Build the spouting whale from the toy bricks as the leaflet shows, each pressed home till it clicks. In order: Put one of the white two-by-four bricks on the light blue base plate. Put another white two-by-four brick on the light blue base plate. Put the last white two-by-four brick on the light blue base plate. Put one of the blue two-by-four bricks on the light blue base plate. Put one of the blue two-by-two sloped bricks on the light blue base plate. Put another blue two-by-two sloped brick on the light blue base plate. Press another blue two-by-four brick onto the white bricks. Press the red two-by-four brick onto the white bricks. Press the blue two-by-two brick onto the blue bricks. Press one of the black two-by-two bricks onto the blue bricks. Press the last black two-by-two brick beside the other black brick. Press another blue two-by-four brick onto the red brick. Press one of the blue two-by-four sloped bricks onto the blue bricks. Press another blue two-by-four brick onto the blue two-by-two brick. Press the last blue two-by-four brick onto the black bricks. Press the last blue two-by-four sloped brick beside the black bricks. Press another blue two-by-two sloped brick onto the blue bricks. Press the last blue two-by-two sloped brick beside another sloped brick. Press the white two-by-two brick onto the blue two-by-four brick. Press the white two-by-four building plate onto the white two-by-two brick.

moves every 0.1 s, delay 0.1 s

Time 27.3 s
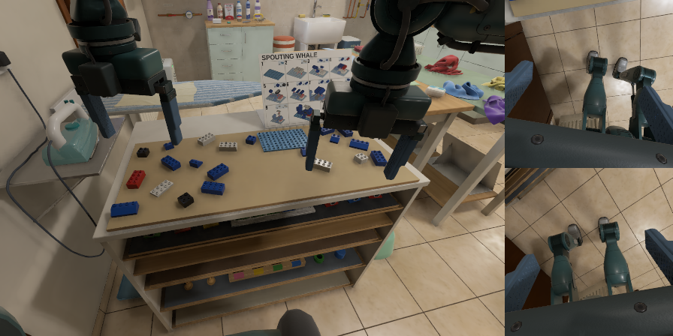C540 R533561317500600499598500481110e596510277 L451552330500600500598500480110e394491282 E510540

hold
L495500491
L487500477
L481500468
L479500466
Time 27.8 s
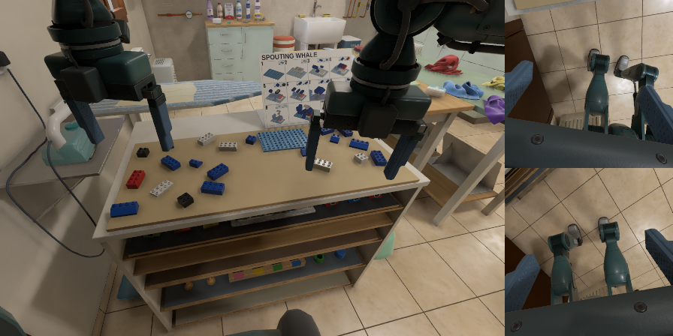C540 R533561317500600499598500481110e596510277 L448552324500600501598500480110e390492278 E510540

L479500465
L480500465
L485501474
L493501488
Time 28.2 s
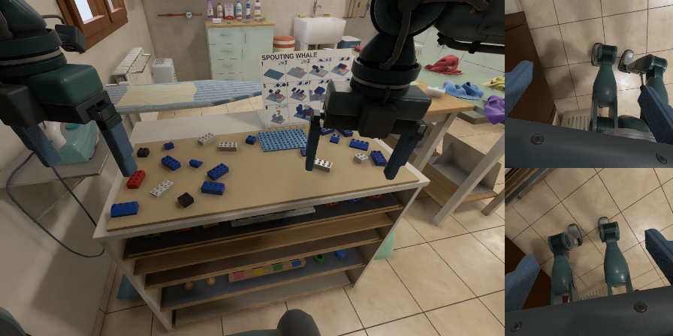C540 R533561317500600499598500481110e596510277 L439552310500600501598500480110e378500268 E510540

hold
hold
hold
B501500503
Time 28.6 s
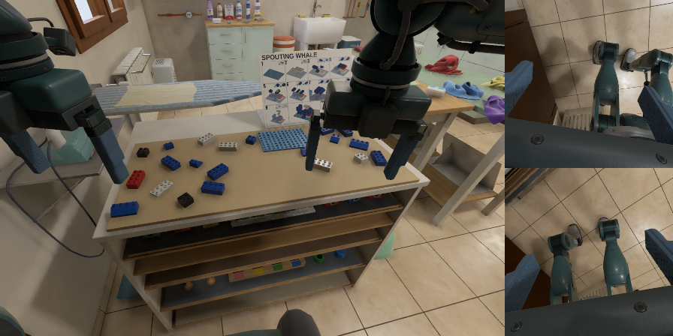C540 R533561317500600499598500481110e596510277 L438553309500600501598500480110e376502266 E510540

B504498510
B509496521
B513494532
B517493542
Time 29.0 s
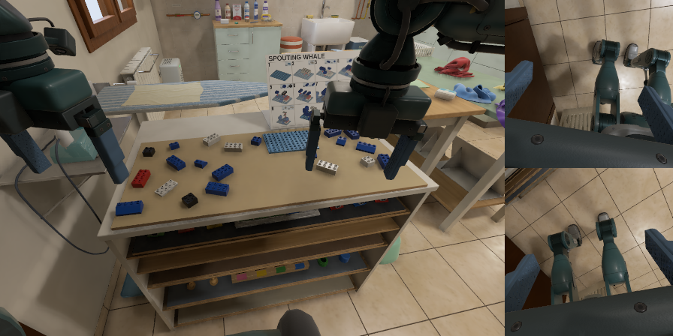C540 R533561317500600499598500481110e596510277 L438552309500600501598500480110e376502266 E510540

B521492551
B525491559
B528489567
B530488572
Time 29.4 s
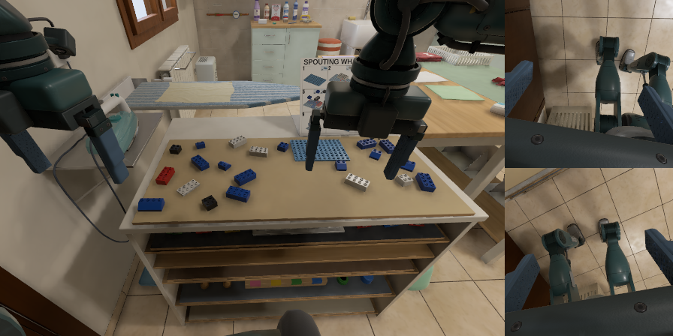C540 R533561317500600499598500481110e596510273 L438553309500600501598500480110e376502268 E510540

B532488577
B533488580
B534488583
B535487583
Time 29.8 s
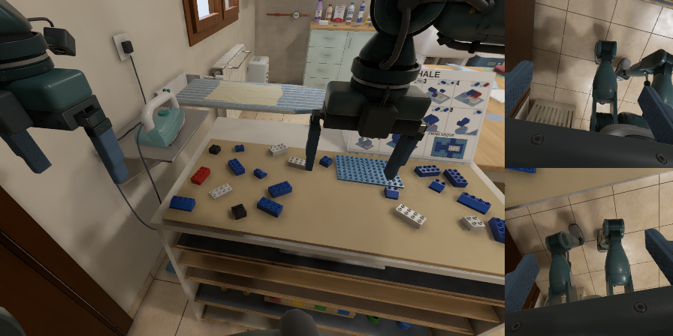C540 R533561317500600499598500481110e597510272 L438553309500600501598500480110e376502268 E510540

B534488581
B533488579
B531489575
B529489570
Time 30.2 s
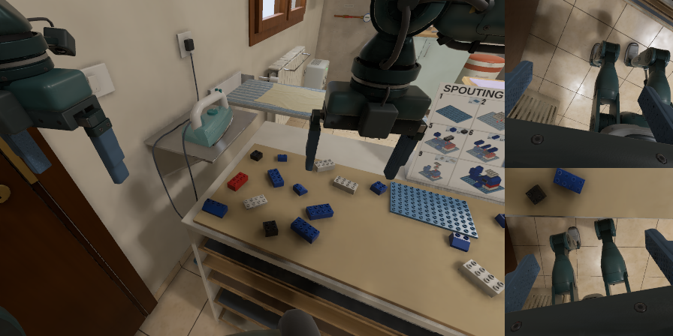C540 R533561317500600499598500481110e596510273 L438553309500600501598500480110e376502268 E510540

B526490563
B523491556
B519492547
B516493538
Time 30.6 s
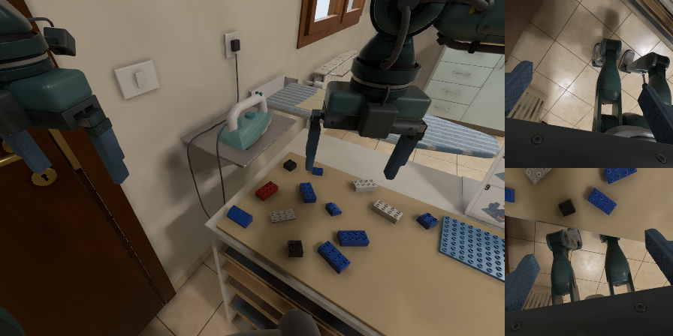C540 R533561317500600499598500481110e596510274 L438553309500600501598500480110e376502267 E510540

B511495528
B507497517
B503499507
hold
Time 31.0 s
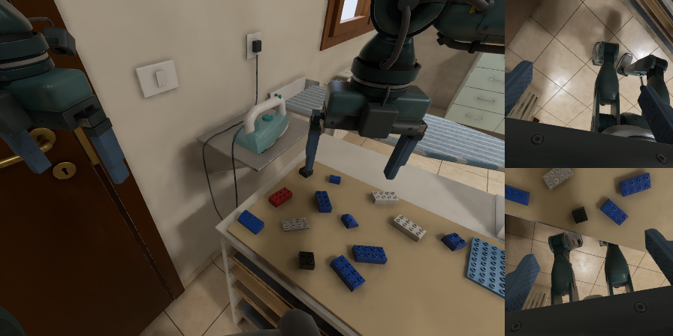C540 R533561317500600499598500481110e596510277 L438553309500600501598500480110e376502266 E510540

hold
E497500
E481501
E452502
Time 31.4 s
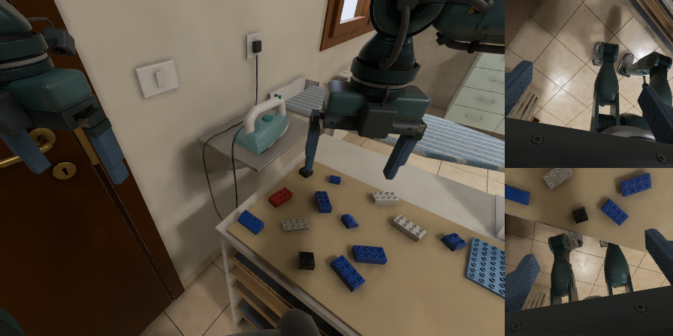C540 R532561317500600499598500481110e596510278 L437553309500600501598500481110e376502265 E510540

E417504
E386506
E367507
E362507
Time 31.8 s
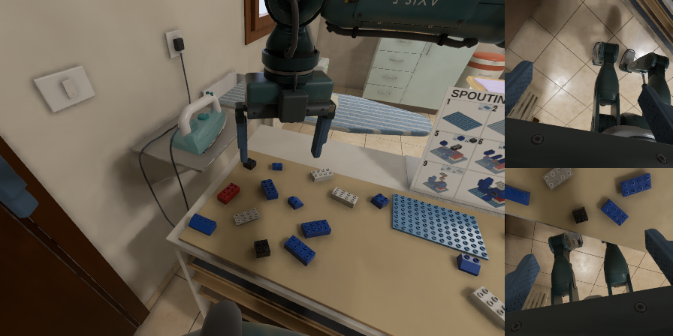C541 R500561325500600499599500516110e573510310 L414552285500600500599500515110e370501223 E490541

E372507
E395505
E430504
hold
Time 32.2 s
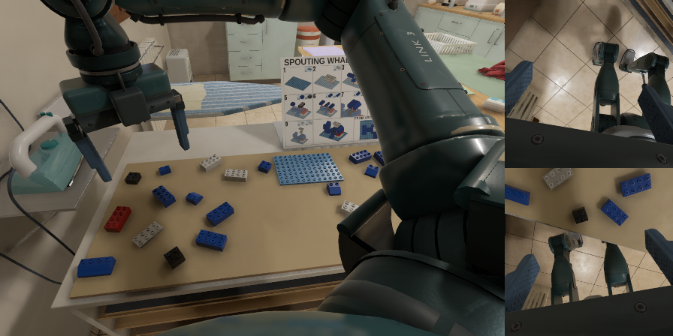C542 R451560316501600499578500563110e522509339 L396552238499600500578500563110e390501163 E460542

hold
hold
hold
hold
hold
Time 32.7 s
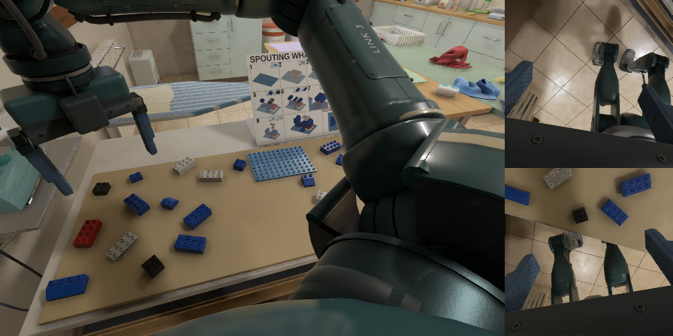C543 R444560312501600499572500569110e513509341 L396551230499600500572500569110e396501154 E455543

R500500511500500500470
R499500523500499501500
R499500536
R499500545501499500500
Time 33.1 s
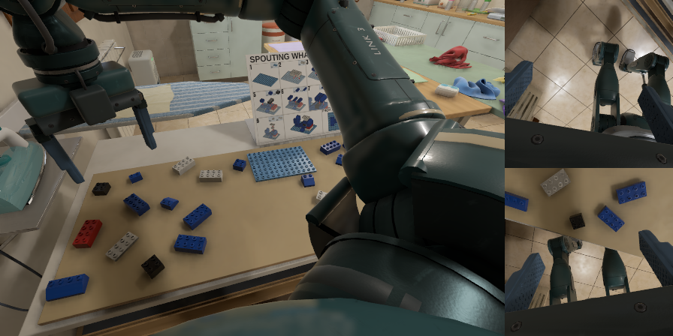C543 R444560318500600499571501570094e515510342 L396552230499600500572500569110e396501154 E455543

R499500553501498500500
R499500557500498500500
R499501559500498500500e503506503
R499503559
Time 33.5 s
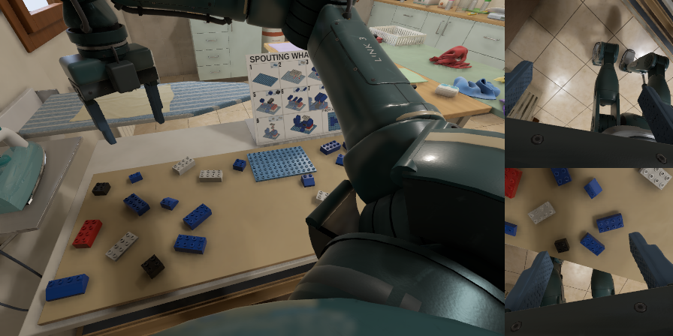C543 R444560340500600499570501571080e518514345 L396551230499600500572500569110e396501154 E455543

R499508557501498500500
R499517555501498500500
R498528550501498500500
R498537543501498500500
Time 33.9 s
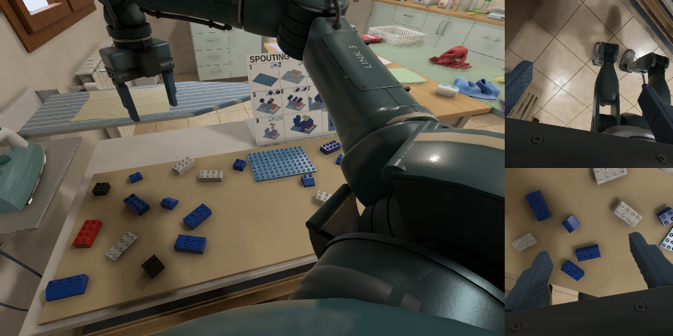C543 R444565364500600499568501573080e516518346 L396551230499600500572500569110e396501154 E455543

R498545534501498500500
R498551527501498500500
R498555520
R499556514501498501500
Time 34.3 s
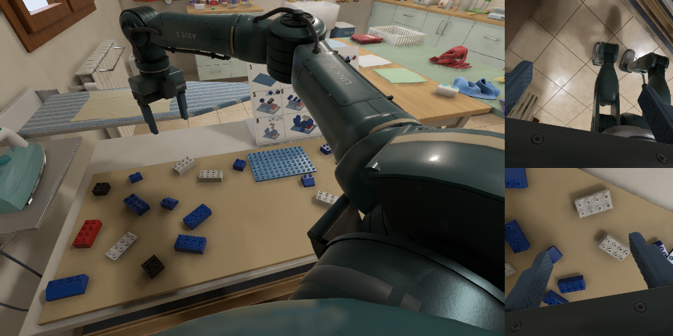C543 R443585378501600499566500575080e512528347 L396551230499600500572500569110e396501154 E455543

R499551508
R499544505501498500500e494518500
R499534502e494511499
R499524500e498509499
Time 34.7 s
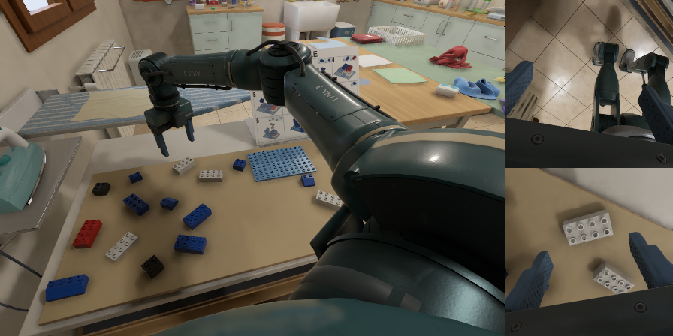C543 R443605381500600500564500577080e510538348 L396552230499600500572500569110e396501154 E455543

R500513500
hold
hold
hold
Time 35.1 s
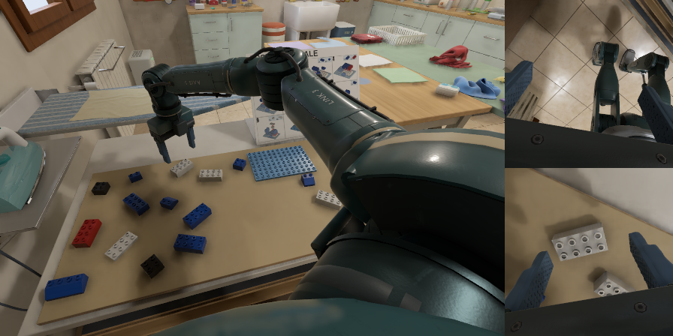C543 R443610381500600500564500577080e509540347 L396551230499600500572500569110e396501154 E455543

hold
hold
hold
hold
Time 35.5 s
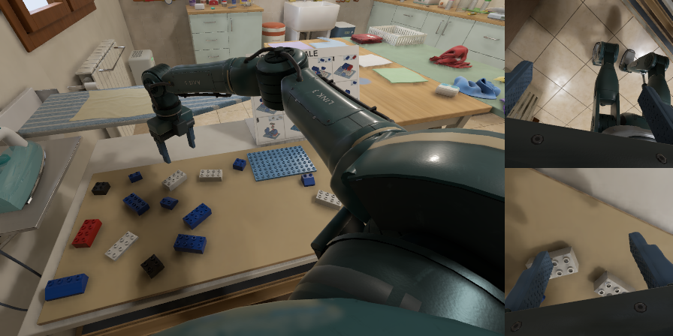C543 R443609381500600500564500577080e509540347 L396551230499600500572500569110e396500154 E455543

hold
R499499494500499500500
R497498486500498500500
R494499477500498500500
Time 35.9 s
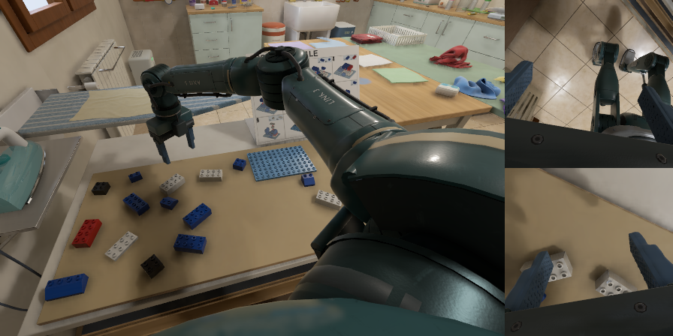C543 R443609379500600500563500578080e509540347 L396551230499600500572500569110e396501154 E455543

R493500472499497500500
R493501470499497500500
R493500473500497500500
R494500478500498500500
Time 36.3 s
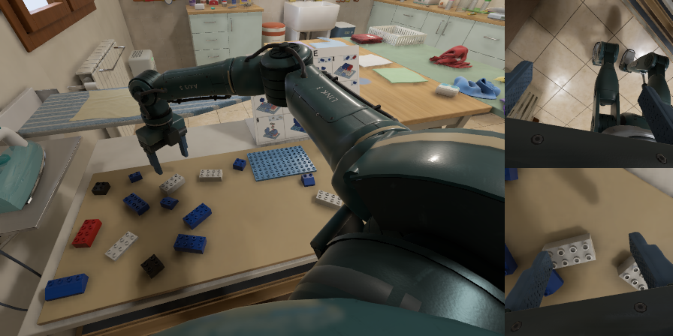C543 R440609368500600500560500580080e511538348 L396551230499600500572500569110e396501154 E455543

R496500484500498500500
R498500491
hold
hold
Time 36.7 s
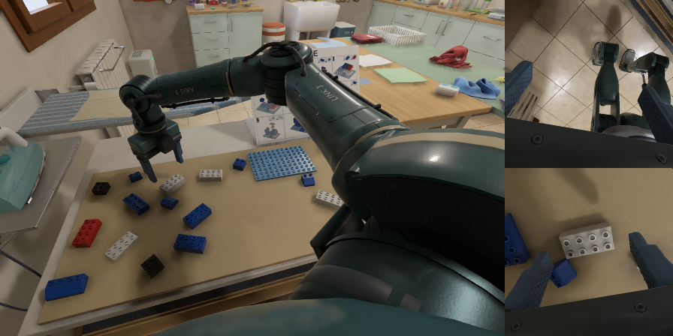C543 R438609362500600500558500581080e511538348 L396551230499600500572500569110e396501154 E455543

hold
hold
R503511496500500500497
R505521493
R504520494
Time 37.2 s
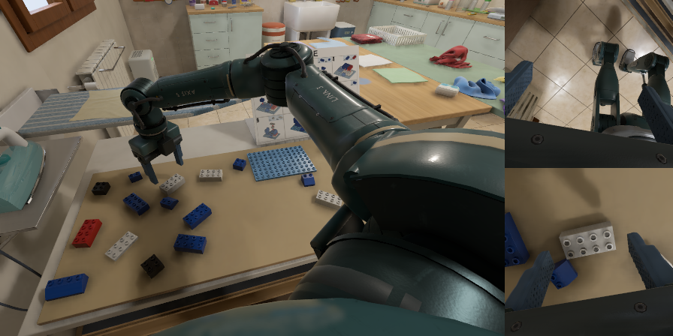C543 R439612361500600500558500581077e511538348 L396551230499600500572500569110e396500154 E455543

R501511498
R500509500
R500511500500500500495
R500511500
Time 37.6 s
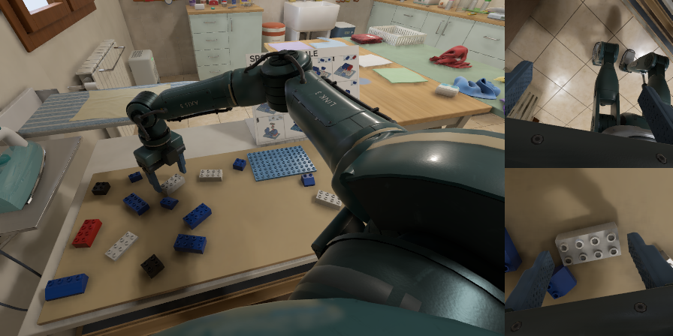C543 R440617360500600500558500581073e511541348 L396551230499600500572500569110e396501154 E455543

R500509500
hold
hold
hold
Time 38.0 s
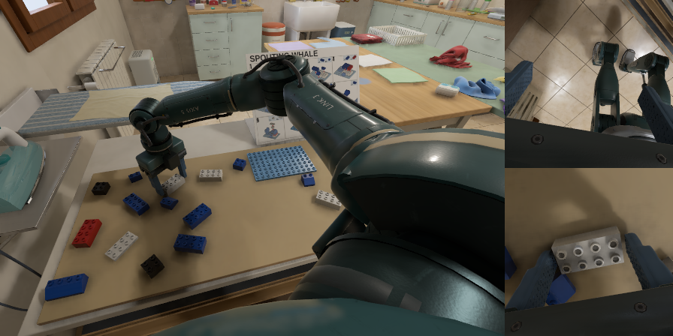C543 R440620360500600500558500581072e511543348 L396551230499600500572500569110e396501154 E455543

R500500500500500500479
hold
hold
hold
R500495500
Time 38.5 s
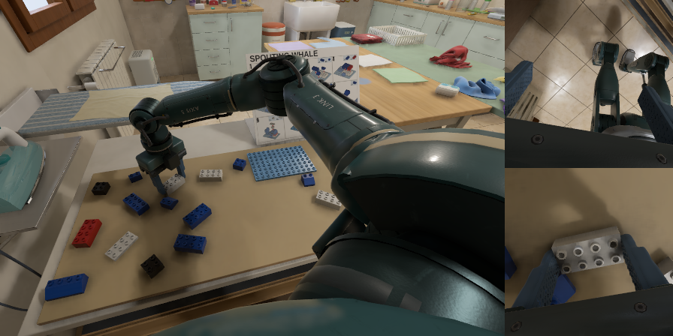C543 R440620360500600500558500581062e511543348 L396551230499600500572500569110e396501154 E455543

R500485500
R507476502500502500500
R519473504499506500500
R534478508499510500500
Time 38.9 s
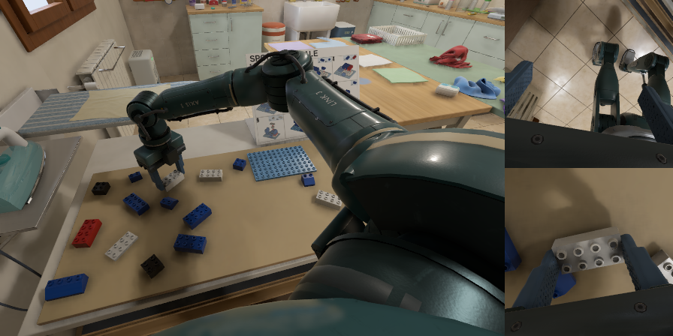C543 R441615360500600500559500581062e513540348 L396551230499600500572500569110e396501154 E455543

R545486512500512500500e545488506
R552493513500513500500
R554498513499513500500
R554500513499513500500
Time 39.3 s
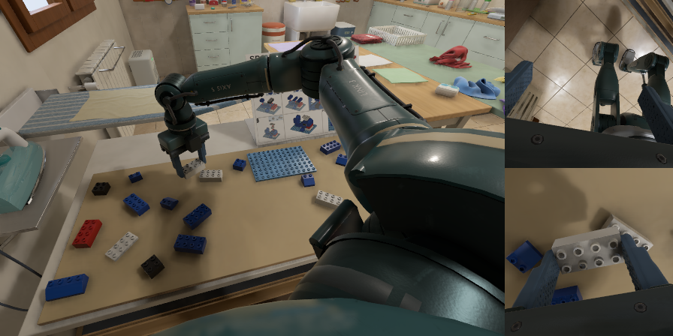C543 R458608364499600500571500570062e530536350 L396551230499600500572500569110e396501154 E455543

R554501514500513499500
R554500514500512499500
R554500513499512500500
R554501513500513500500
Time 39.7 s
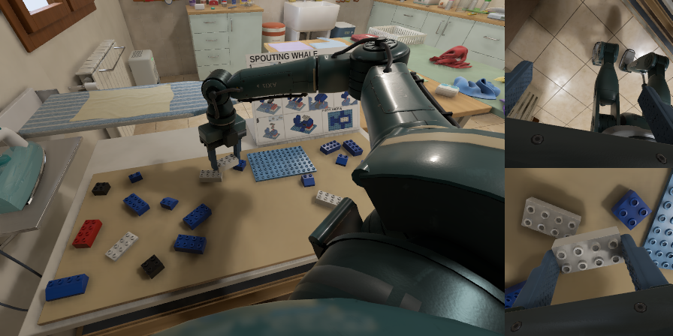C543 R481608370500600500583500556062e551537348 L396551230500600500572500569110e396501154 E455543

R553501513500513500500
R554501513500513500500
R554501514500513500500
R550504513499512499500
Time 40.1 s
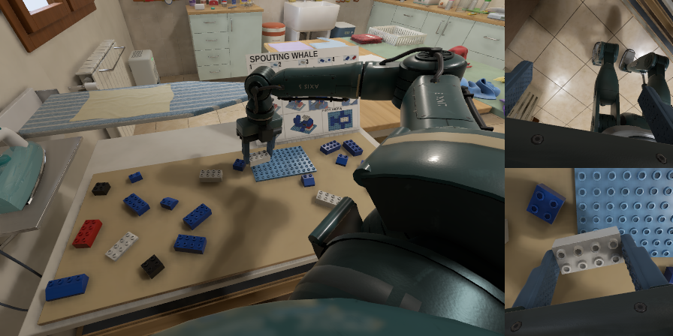C543 R506608376499600500593501537062e573540338 L396551230500600500572500569110e396501154 E455543

R543508511499510499500
R532512508500508499500
R521515505501507500500
R510513502500504500500
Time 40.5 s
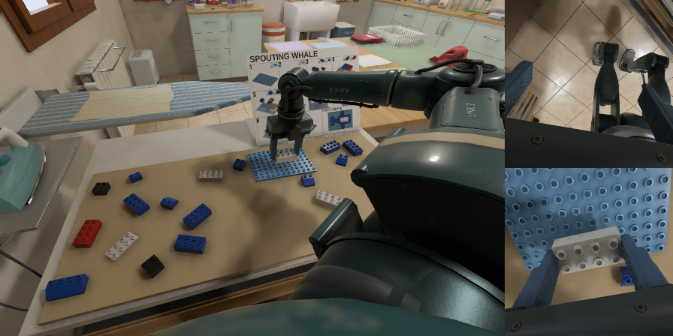C543 R522611379500600500597500525062e580542334 L396551230499600500572500569110e396501154 E455543

R504506501500502500500
hold
hold
hold
